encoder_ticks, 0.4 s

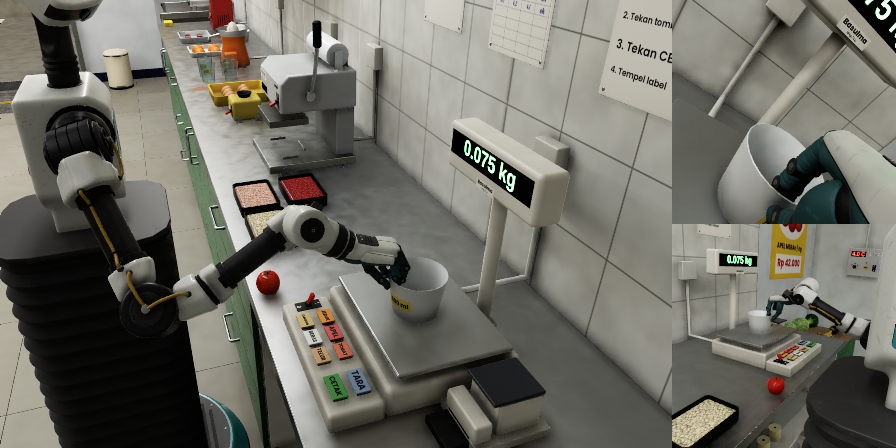R joints 14 42 107 25 -62 23, 550 -441 171, 34 -6 -94, 92 -17 35, 0, tips 15 37 124, 24 51 126, 6 54 125, -10 43 58, -21 41 53. Torso joints 390. Camera 154 -1272 819, 28 82 -49, 95 -32 0
2208,2529,3261,2333,1347,2311,0,15,37,124,24,51,126,6,54,125,-10,43,58,-21,41,53,390

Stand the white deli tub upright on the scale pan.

2209,2529,3261,2333,1347,2311,8,15,33,124,24,57,126,7,58,125,-10,43,58,-21,41,52,390
